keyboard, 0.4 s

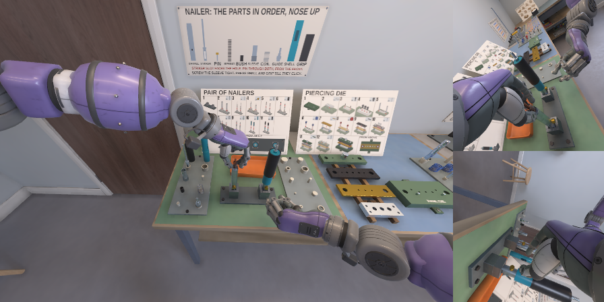R 146 411 236, -21 34 92, -97 0 -23, 13, tips 15 27 124, 16 66 125, 6 43 74, -10 40 66. L 27 337 316, 5 100 1, -97 5 -23, 15, tips 15 -32 124, 24 -63 125, 7 -60 126, -10 -40 66. Base. Head 10 42. Camera 1295, 0 67 74, 100 0 0

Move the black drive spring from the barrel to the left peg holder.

R> thumb 0 -3 0 index -1 3 0 middle 0 1 0 ring 0 0 1 L> x8 thumb 0 2 0 index 0 6 0 middle 0 1 -1
